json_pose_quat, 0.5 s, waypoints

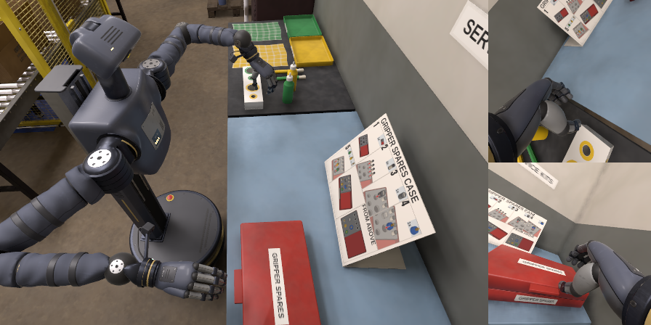R 385 -455 172, 70 8 -71, 71 -17 69, 45, tips 15 17 125, 21 77 125, 4 77 125, -13 78 122, -28 79 109. L 478 358 142, 1 0 -100, -89 46 -1, 48, tips 15 -15 124, 21 -78 125, 4 -78 125, -13 -79 122, -28 -81 109. Base. Camera 502 -648 880, -8 62 -78, 100 8 -4
{"right": {"position": [0.385, -0.455, 0.172], "rotation": [0.219, 0.696, 0.608, 0.313], "gripper": 0.045, "thumb": [0.015, 0.017, 0.125], "index": [0.021, 0.077, 0.125], "middle": [0.004, 0.077, 0.125], "ring": [-0.013, 0.078, 0.122], "little": [-0.028, 0.079, 0.109]}, "left": {"position": [0.478, 0.358, 0.142], "rotation": [0.002, -0.519, 0.855, -0.002], "gripper": 0.048, "thumb": [0.015, -0.015, 0.124], "index": [0.021, -0.078, 0.125], "middle": [0.004, -0.078, 0.125], "ring": [-0.013, -0.079, 0.122], "little": [-0.028, -0.081, 0.109]}, "base": [0.000, 0.000, 0.000]}

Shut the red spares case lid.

{"done": true}
